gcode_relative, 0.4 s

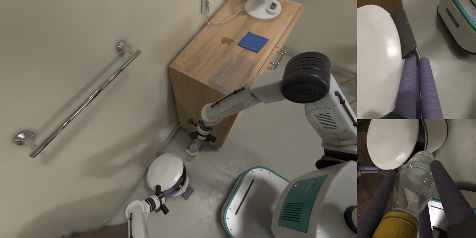R 580 -22 564, 9 50 -86, 60 -72 -36, 63. L 552 232 450, -25 -69 -68, -96 24 12, 9. Camera 423 212 1498, 31 -31 -90, -81 -58 -8

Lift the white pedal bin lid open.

T1 G91 G1 X0.1 Y0.1 Z0.0 A0.0 B0.0 C0.0 S53.4
T2 G91 G1 X59.5 Y32.6 Z31.8 A0.9 B-0.4 C1.4 S0.0
